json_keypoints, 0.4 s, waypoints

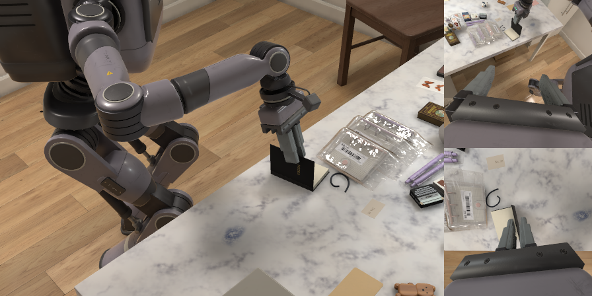R 470 -432 88, 24 -19 -95, -59 -80 1, 14. L 391 24 308, 6 -74 -67, -99 -10 2, 94. Camera 398 -1322 839, -7 77 -63, 100 4 -5
{"right": {"points": [441.2, -409.6, 202.5, 480.1, -418.9, 88.1, 460.1, -446.1, 88.5]}, "left": {"points": [383.5, 113.3, 388.1, 334.1, 18.5, 309.1, 447.5, 30.1, 306.7]}}

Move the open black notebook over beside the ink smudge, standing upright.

{"right": {"points": [479.0, -437.3, 180.8, 488.6, -424.9, 60.7, 468.6, -452.1, 61.0]}, "left": {"points": [383.6, 113.5, 388.1, 334.3, 18.7, 309.1, 447.7, 30.4, 306.6]}}
